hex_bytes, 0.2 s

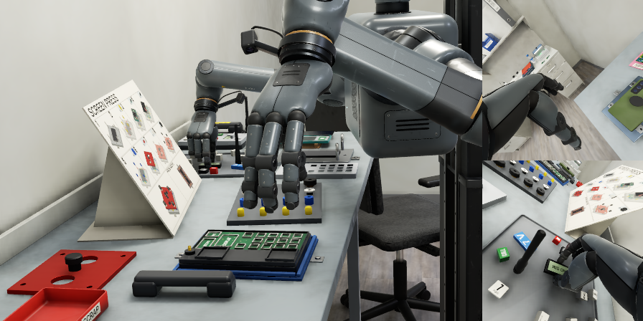R -116 439 1891, 1 100 1, -31 2 -95, 13, tips 17 26 124, 25 67 125, 6 44 75, -13 40 67. L 31 212 784, 1 100 -2, 41 1 91, 96, tips 17 13 122, 29 -106 123, 6 -107 125, -18 -107 121. Base. Camera 460, -1 23 97, 100 6 0

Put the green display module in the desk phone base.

800800800800800800E5C7FE8027F67FF8007F780080A7ED7FF8007F0800800800800800800000800800800800800800800800800800800800800800800
